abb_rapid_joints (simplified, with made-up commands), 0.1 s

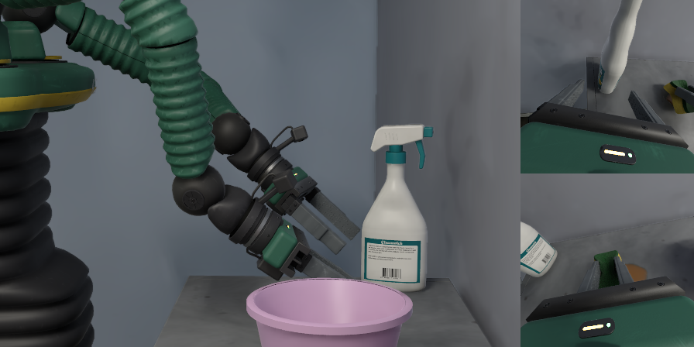R joints 37 79 17 101 158 48 -19, 614 -324 55, 83 0 -56, 0 -100 0, 32. L joints 20 114 75 90 15 -55 78, 630 -89 79, 72 -27 -64, -35 -94 0, 99. Torso joints 873. Camera 441 -1477 394, 4 99 -15, 100 -4 0
T_ROB_R: MoveAbsJ [36.9,78.8,17.0,101.3,158.0,47.7,-18.6], v10, fine, tool0;
T_ROB_R: g_MoveTo 32.1;
T_ROB_L: MoveAbsJ [20.2,114.1,74.9,89.5,14.6,-54.6,77.9], v10, fine, tool0;
T_ROB_L: g_MoveTo 98.6;
Set_torso [873.1];

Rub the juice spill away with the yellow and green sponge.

T_ROB_R: MoveAbsJ [36.9,79.4,16.9,100.6,157.7,47.7,-18.5], v30, fine, tool0;
T_ROB_R: g_MoveTo 29.3;
